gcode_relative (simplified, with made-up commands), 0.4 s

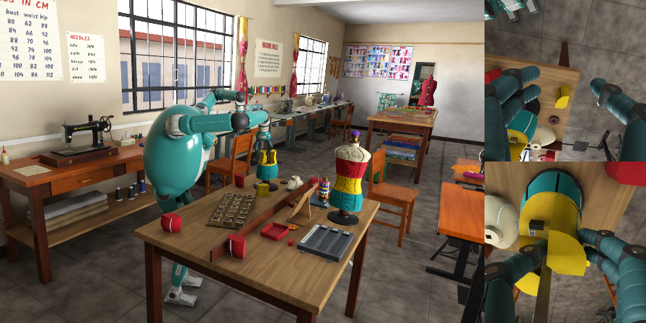R 474 53 1006, 4 20 -98, -97 24 1, 31, tips 0 -25 145, 12 21 146, -12 26 147. L 289 331 1072, 0 0 -100, 31 95 0, 55, tips 0 37 146, 12 -35 147, -12 -35 147. Base. Camera 534 -1878 1492, -9 96 -27, 99 11 5

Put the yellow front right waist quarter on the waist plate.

T1 G91 G1 X0.0 Y0.0 Z0.0 A0.0 B0.0 C0.0 S37.0
T1 M100 (thumb) 0.0 -18.6 4.6
T1 M100 (index) 0.0 12.4 2.5
T1 M100 (middle) 0.0 18.8 5.2
T2 G91 G1 X37.6 Y-12.9 Z-36.3 A0.6 B-2.8 C-3.7 S55.0
